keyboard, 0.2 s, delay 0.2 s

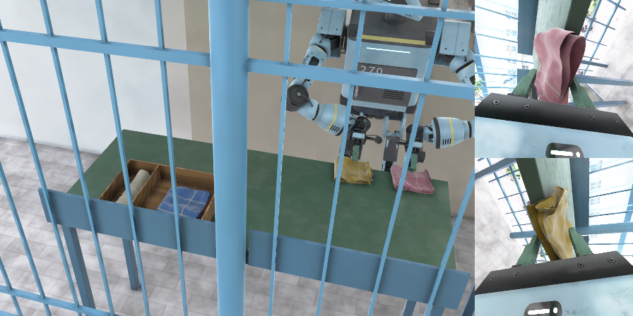R 466 1168 1620, -27 26 -93, -6 -97 -25, 57. L 680 1171 1560, -28 26 -92, 6 96 26, 66. Base. Camera 1170, 0 58 82, 100 0 0

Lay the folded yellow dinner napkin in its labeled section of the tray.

R> x16 L> r1 w1 x20
